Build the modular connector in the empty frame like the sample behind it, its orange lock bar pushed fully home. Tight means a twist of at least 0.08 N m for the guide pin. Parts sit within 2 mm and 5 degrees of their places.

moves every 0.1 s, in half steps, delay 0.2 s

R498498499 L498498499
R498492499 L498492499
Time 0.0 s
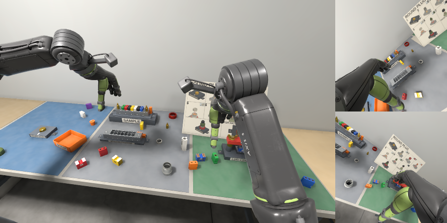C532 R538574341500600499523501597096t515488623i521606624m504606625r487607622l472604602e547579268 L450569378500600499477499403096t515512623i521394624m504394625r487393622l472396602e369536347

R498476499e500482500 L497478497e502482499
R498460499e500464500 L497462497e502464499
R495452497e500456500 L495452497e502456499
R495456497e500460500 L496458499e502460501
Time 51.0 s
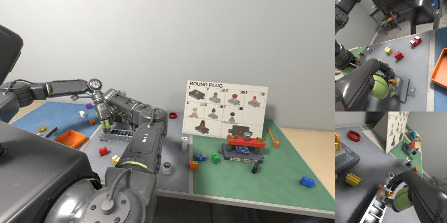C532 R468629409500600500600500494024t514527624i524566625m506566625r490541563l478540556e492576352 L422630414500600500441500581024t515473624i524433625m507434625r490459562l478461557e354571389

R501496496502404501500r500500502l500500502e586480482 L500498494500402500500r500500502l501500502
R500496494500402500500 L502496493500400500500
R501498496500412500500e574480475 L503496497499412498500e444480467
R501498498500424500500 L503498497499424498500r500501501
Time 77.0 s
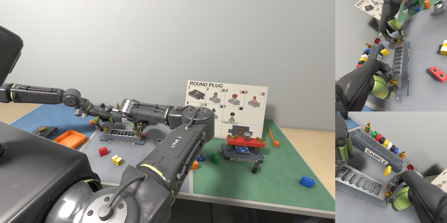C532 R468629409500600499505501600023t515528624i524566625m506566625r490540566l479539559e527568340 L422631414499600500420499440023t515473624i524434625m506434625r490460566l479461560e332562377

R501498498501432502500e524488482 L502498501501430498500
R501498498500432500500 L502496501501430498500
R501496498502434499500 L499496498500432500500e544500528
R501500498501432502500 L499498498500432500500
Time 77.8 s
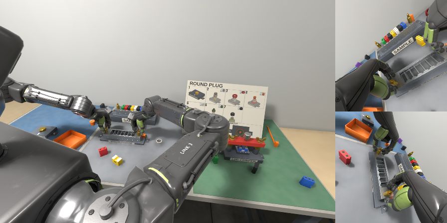C532 R469629409500600500421500562023t515528624i524566625m506566625r490540566l479539559e533572336 L422630414500600501503501400023t515473624i524434625m506434625r490460566l479461560e348563387

R503502495500410500500 L500498500498410501500
R501500498500406500500 L501500498498406501500e584500522
R499498496500412500500 L501500496500416500500e577470514
R499496496502448499500 L499496498500450500500
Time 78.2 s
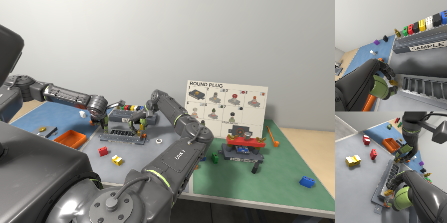C532 R469629409500600499400499493023t515528624i524566625m506566625r490540566l479539559e519582343 L423631414500600500570500429023t515473624i524434625m506434625r490460566l479461560e365564392

R500498494502484499500 L499494498500482500500
hold
L501498496
R502498499500500500500
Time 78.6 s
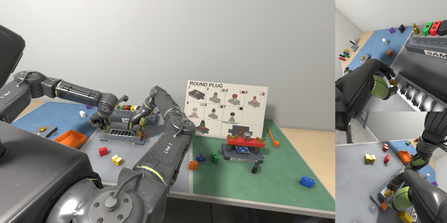C532 R468629408499600500402499478023t515528624i524566625m506566625r490540566l479539559e512581347 L423630414500600500580500440023t515473624i524434625m506434625r490460566l479461560e370561393

Rt500501500m500499500 Lt500499500i500501500m500501500
Rt500505500i500496500m500495500 Lt500495500i500505500m500505500
Lt500495500
Rt500504500i500496500m500495500 Lt500495500i500505500m500505500
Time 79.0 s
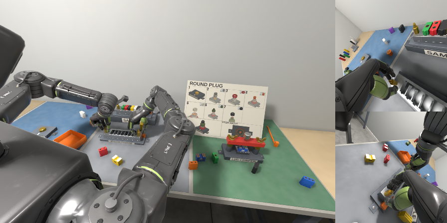C532 R468629409499600500402499478018t515530624i524564625m506563625r490540566l479539559e512581347 L423630414500600500580500440018t515470624i524437626m506437625r490460566l479461560e370561393

Rt500504500i500496500m500495500 Lt500495500i500505500m500505500
Rt500504500i500496500m500495500 Lt500501500i500505500m500505500
Rt500504500i500496500m500495500 Lt500501500i500506500m500505500
Rt500503499i500499500m500498499 Li500506500m500500499
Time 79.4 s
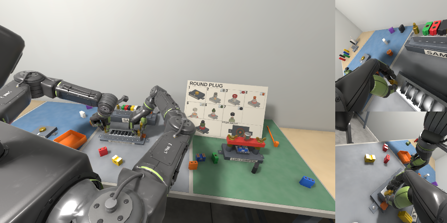C532 R468629409499600500402499478011t515534625i524560625m506558626r490540566l479539559e512581347 L423630414500600500580500440011t515468625i524442626m506442626r490460566l479461560e370561393

R501498496t501508497i499497498m500497497r500500498l500500499 Li500506499
Rt501514495i499495498m500495497r500500497l500500497 Lt500493498i499502499m500503499r500500499l500500499
Rt502515495i499494498m500494497l501500497 Lt501488497i499503498m500506499r500500497l500500498
Rr500500497 Lt501491498i499501499m500504499l501500497
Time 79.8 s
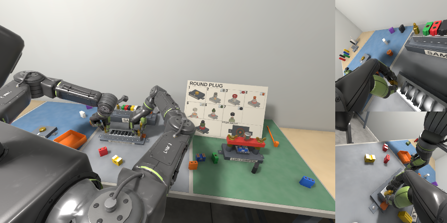C532 R468629409499600500402500478009t515535624i524560625m506557625r490540564l479539558e512581347 L422630414500600500580500440010t515469625i524446626m506442625r490460566l479461560e370561393

Rt501513496i499493498r500500497l501501498 Lt501491497i499503498m500504498r500500497
R501498496500506500500l500500498 L501498498500506500500t501490497i499504498m500505497r500500497l501500497
R501498496500516500500r500500497l500500498 L501498498500516500500t501489497i499505498r500500497
R501498498499540498500l500500498 L499496498502542499500m500506498r500500497l500500497e477488494
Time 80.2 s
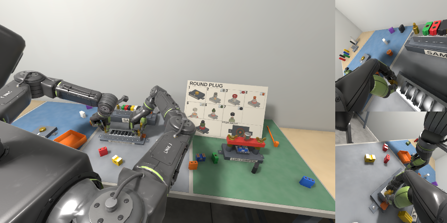C532 R468629409500600500402500481008t515535624i524559625m507557625r490540561l479540555e513581346 L423631414500600500578500437008t515467624i524445625m506443625r490460562l479461556e370561393

R501498498499572498500t502513495i499494498r500501497l500501498 L501496498502574499500t500490497r500500497
R501498498502590499500e580500454 L501496498501588502500t500489497i499504499l500500498
R501496498502590501500 L501498498501588502500
R499496498501586502500t503513496i498494498r500501498l500501498 L501498498500584500500t500487496i498506498m499507497r500499498l500499498e427492474
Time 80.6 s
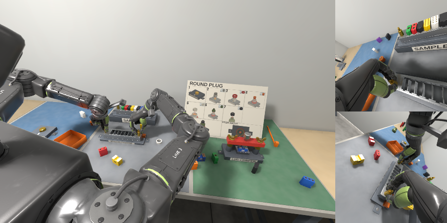C532 R469629409501600500406501535007t514536624i525559625m507557625r490541558l479540553e526582339 L423630414500600500534500406008t516467624i524445625m506443626r491460559l479461553e360558390

R498496499501580502500 L499498496500580500500t500486496
R498496499501578502500e517484488 L499498496502576499500m500508496
R500496500500578500500r499501499 L499498496502576499500r499499499l500499499
R500496500500578500500 L499498498500578500500e444498467
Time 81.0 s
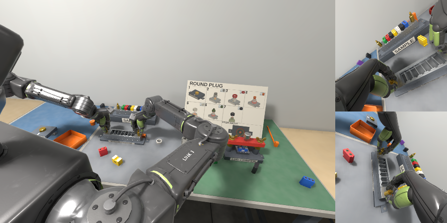C532 R469629408500600500436500577007t514535624i524559625m506556624r490542556l478541551e534578334 L423631414500600500481500402007t516466624i523445625m506444625r491460557l479460552e345558384

R498496501500576500500 L499498498500576500500r499498499l500499499
R501496502500572500500 L501498496498570501500e478486482
R501496502500566500500 L499498496498564501500
R501496502500564500500 L499498498500560500500
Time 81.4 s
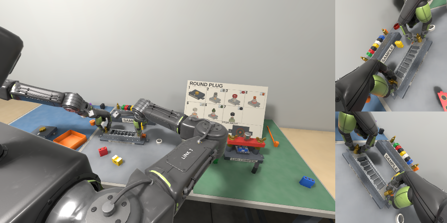C532 R469629408500600500493500600007t514535624i524558625m506556624r490542556l478541551e532576336 L423630414500600500427500432007t515466624i523445625m507443626r490458556l478459551e335557378

R501494502500562500500 L499498498500558500500
R501494502500558500500 L499498498500556500500e499520502
R501496502500558500500t505515495i499496498r500501500 L502498499500556500500t500488496i499506498r500499500l500499500e500540506
R501496502499564498500m499497499 L500498500500560500500t500486496m499509496e505556511
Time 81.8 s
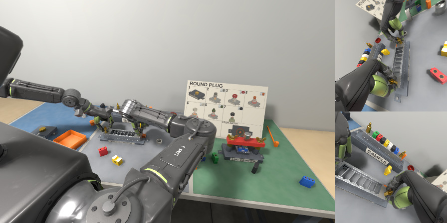C532 R468629408499600500537500593007t513534624i524558625m506556624r490542556l478541551e524578341 L422631414500600501405500469007t515466624i523445625m507443625r490458556l478459551e334557377

R501496502499572498500 L500496500501570502500t500488496e516562518
R501496502500580500500 L500496500501580502500t500486496
R501496502498588501500e421496530 L500498500500588500500m499509495
R502496501498594501500e415480530 L500498500500594500500
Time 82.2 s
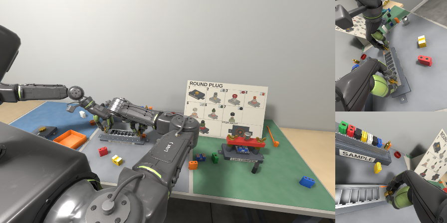C532 R468629408500600501575500566007t513534624i523557624m505555625r490543556l478541551e512579347 L422631414500600500401500515007t516466624i524445626m506443626r490457556l478458551e337568381

R502496501498600499500e406474527 L500496500501598502500
R502496501498594499500t507515495 L502496499501594502500
R502496499499558498500 L502496499501558502500
R504496499500522500500 L502496499501522502500
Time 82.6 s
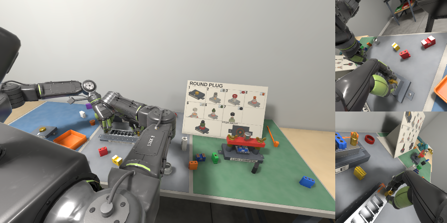C532 R468629408500600500600500502007t512535624i523557624m505556625r490543556l478541551e494576352 L422631414501600500434501575007t516466625i524445626m506443625r490457556l478458551e352571388

hold
Lt499490496m500508496
Rt506511496i499497499 Lt499494498i499504499m500505498
Rt502504499i500499500m500499500 Lt500498499i500501499m500502499
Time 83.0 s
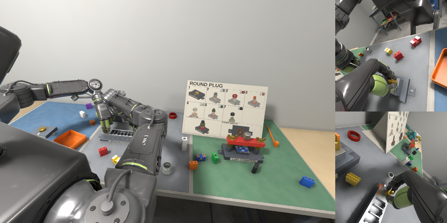C532 R468629408500600501600500493007t513535624i523558624m505556625r490543556l478541551e492577352 L422631414500600500442501581007t516466624i524445626m506443625r490457556l478458551e355572389

Rt500499500i500501500m500501500 Lt500501500i500499500m500499500
Rt500497500i500503500m500504500 Lt500503500i500497500m500497500
Rt500496500i500506500m500506500 Lt500505500i500495500m500495500
Rt502495500m500509500r500498503l500500503 Lt500507500i500488500m500492500r500502503l501502502
Rt503496500i500504501m501506500r500498506l500499503 Lt499503500i500490499m500494500r500503504l500501503
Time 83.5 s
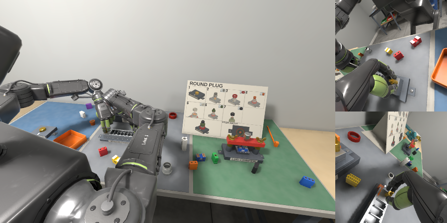C532 R469629409500600501600500493015t512531624i523561624m505560625r490543556l478541551e492576352 L423630414500600500442500581014t516469624i524441626m506440625r490457556l478458551e355571389

Ri500502501r500499504l501498506 Li499495499r500501505l501502506
R498498494t501500500r500500502l500499504 Li499500500r500501503l500501503
Ri500501500r500500502l500500503 L498498499i500502500r500500502
R497498497500494500500l500500502e498492501 L496498501500492500500r500500502l500500502
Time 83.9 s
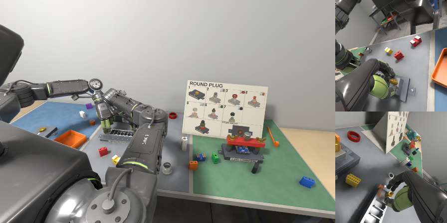C532 R468629409500600500600500493023t515527624i523565625m506566625r490541561l478540556e492576352 L423630414500600500442500581024t515473624i524433625m506434625r490459561l478460556e355571389

R498498499500456500500r500500502e532488496 L498498501502454499500i500501500r500500502
R502496499500414500500r500500502 L501498496502414499500r500500502
R503496495500396500500r500500502l501500501e588478481 L500496494500396500500r500500502l501500502e417486463
R500496494500396500500r500500502 L503496495499396498500r500500502
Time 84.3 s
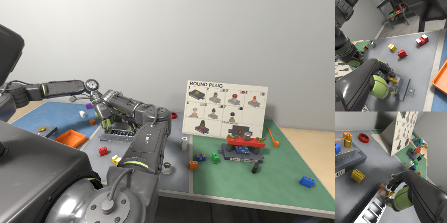C532 R468629409500600500593500536023t515528624i523566625m506566625r490541564l478540558e500574351 L422631415499600501413499549023t515472624i524434625m506434625r490459564l478460558e346571386

R501498496500410500500 L503496497499408498500r500500502
R502498499501424502500r500499501l500499501e563488474 L503498497499422498500e465472475
R502498499501430502500r500499501 L501498498499428498500
R501498498500432500500 L501498498499432498500
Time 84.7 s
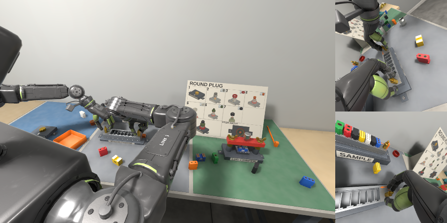C532 R468629409500600500557500582023t515528624i523566625m506566625r490541565l479539559e517570346 L422631414499600500400499491023t515472624i524434625m506434625r490459566l479460559e334566378

R501498498500434500500 L501498496500434500500
R501498498501434502500e542496472 L501496496500434500500e495512497
R501498496501430502500 L501498498500430500500e501536504
R501498498500424500500e533488477 L502498499500422500500e514548510
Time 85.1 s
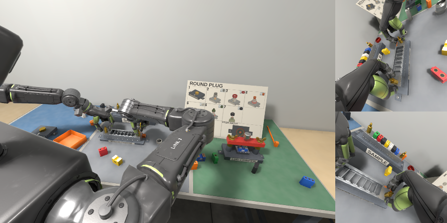C532 R468629409500600499509501600023t515528624i523566625m506566625r490540566l478539560e527569340 L422630414500600500417500444023t515472624i524434625m506434625r490459566l479460559e331565376

R501498498500420500500 L502496501501418498500e527546519
R501496498501424502500 L501496502501422498500
R501498498501430502500 L500498500500428500500
R502498499502436501500 L502496499500436500500
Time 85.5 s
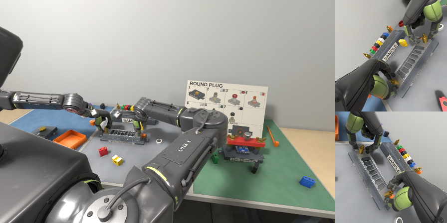C532 R468629409500600499453501588023t515528624i523566625m506566625r490540566l478539560e533568335 L422631414501600500462500407023t515472624i524434625m506434625r490459566l479460559e336573380

R499498498502460501500 L502496499500460500500
hold
hold
hold
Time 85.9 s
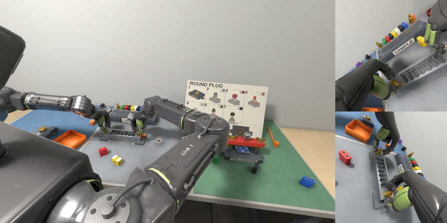C532 R468629409499600501429499570023t515528624i523566625m506566625r490540566l478539560e533572335 L422630415501600500493500400023t515472624i524434625m506434625r490459566l479460559e343575384

hold
hold
R503500497 L503498497
R503500497 L503498495
hold
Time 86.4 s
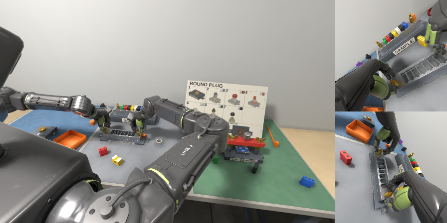C532 R468629409499600500429499570023t515528624i523566625m506566625r490540566l478539560e533572335 L422630414500600500492500400023t515472624i524434625m506434625r490459566l479460559e343575384

hold
hold
R503498495t500505500i500496500m500495500 L501498496t500495500i500505500m500505500
R502498493 L502500493
Ri500496500m500495500 Lt500495500i500505500m500505500
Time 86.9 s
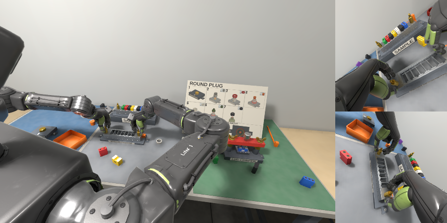C532 R468629409499600500429499570022t515529624i523565625m506565625r490540566l478539560e534572335 L422630414500600500492500400022t515472624i524435625m506435625r490459566l479460559e343575384

Rt500504500i500496500m500495500 Lt500495500i500505500m500505500
Rt500504500i500496500m500495500 Lt500495500i500505500m500505500
Rt500499500i500496500m500495500 Lt500501500i500506500m500505500
Ri500495500m500500499 Lt500498499i500501499m500501499
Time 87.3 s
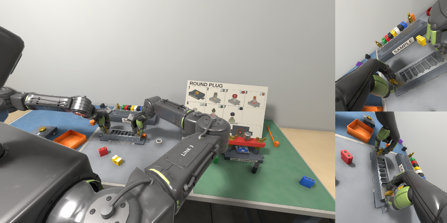C532 R468629408499600500429499570012t515533624i524560625m506559625r490540566l478539560e534572335 L422631413500600500492500400011t515467625i524441626m506441626r490459566l479460559e343575384

Rt500502499i500499500m500499499 Lt501488496i499505498m500504497r500500499
Rt501513497i499497499m500495498r500500499l501501499 Lt502478492i498508496m500508495r500500497l500500497
Rt502520494i499494497m499491497r500500497l501500497 Lt503472489i497512495m500511495
R501498498500508500500t502520493i499493497m499491496e495488506 L502496499500508500500r500500497
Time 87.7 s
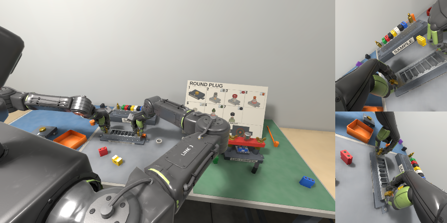C532 R468629408499600500429499570011t515532624i524557626m506558625r490540566l478539560e534572335 L422631414500600500492500400008t515466624i524443625m506443625r490459565l479460559e343575384

R499498498500522500500i499492497m499490496r500500497l501500497e497480503 L502496499500522500500t503475490r500500497l501499498
R499498498500542500500t501518494r500500497l501501497 L501496498502542499500l501499498
R499498498500560500500t502520493i498491497m500490495 L501496498502560499500r500500497l501499498
R499496498500568500500t502523491i497490496m500489494r500500497l500500498 L501496498501568502500
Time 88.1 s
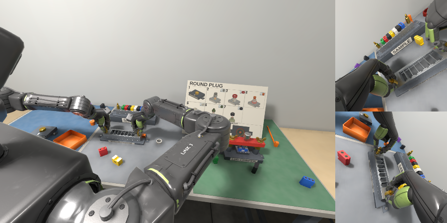C532 R468629408500600500438500578007t515535624i524557625m506557625r490540562l479539556e534568335 L422631414500600500480500402007t515465624i523443625m507443625r490460561l479460556e339574382

R500496500500574500500t503525490i497490496m500488494r500501497l500500498 L501496498501574502500r500499497l500500498
R500496500501578502500l500500498e474542518 L501498496500578500500e473482481
R502496499501578502500r500501498l500501498 L501498496500578500500
R502496499500576500500r500501498 L503498495500574500500r500499498l500499498
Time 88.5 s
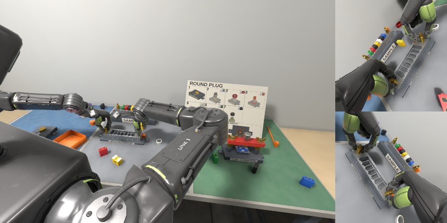C532 R468629408500600500492500600007t515535624i523556625m506556625r490541558l479540553e531569337 L422631414500600500428500431007t515465624i523442625m507443625r490459558l479459553e331572376

R500496500500572500500 L503498495500570500500
R502496499500570500500e447502531 L501498496500568500500
R501496498500570500500r499501499l500501499 L503496495500570500500r499499499
R502496499500570500500 L501496496501570502500
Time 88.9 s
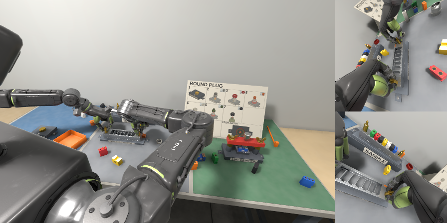C532 R468630408500600500545500589007t515535624i523556625m506556625r490541557l479540552e521572344 L422631414500600500403500477007t515465624i523442625m507443625r490458556l478458551e332571377

R502496499500568500500 L501496496502570501500
R501496498501570502500e438506523 L501496496500570500500
R501496498499570502500 L501496496500570500500
R501496498498570501500 L500496494501570502500e556504531
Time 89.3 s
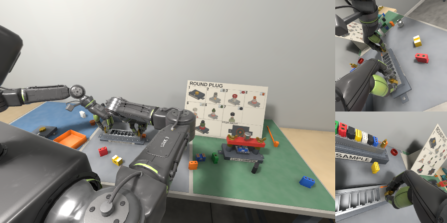C532 R468629408500600501584500555007t515535624i523556625m506556625r490542556l478541551e508574349 L422631414500600500404500529007t516464624i523442625m507443625r490457556l478458551e339574382

R501496498500570500500 L500496494501570502500
R501498498500570500500e433500512 L498496494501570502500t498475490i498514495
R501498498500556500500 L498496494501556502500
R501496496500528500500m499487493r500501500 L498496492501528502500t494476490m499508496
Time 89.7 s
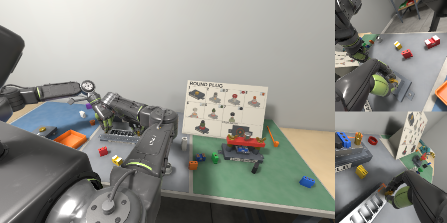C532 R468629408500600500599500512007t514535624i523556625m506557625r490542556l478541551e495576352 L423631414501600500427501568006t520464624i523441625m506445625r490457556l478458551e351575388

hold
R503496495499502502500 L498496492501502502500
Lt493477490m500507496
hold
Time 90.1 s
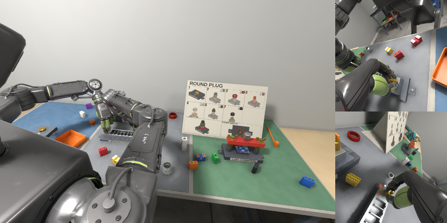C532 R468629409501600500600499493007t512535624i523556625m506557626r490543556l478541551e492576352 L423631414501600500441501581005t520463624i524441626m505446625r490457556l478458551e354575389

hold
Rt507525490m499485492 Lt492477490
R500494494
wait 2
Rt505521492i498492497m498488493 Lt496482493i498511496m500505497
Rt502508498i499497499m499495498 Lt497493498i499504499m500502499
Rt500499500i500501500m500501500 Lt500501500i500499500m500499500
Rt500497500i500503500m500503500 Lt500503500i500497500m500497500
Rt500495500i500504500m500505500 Lt499504500i500495500m500494500
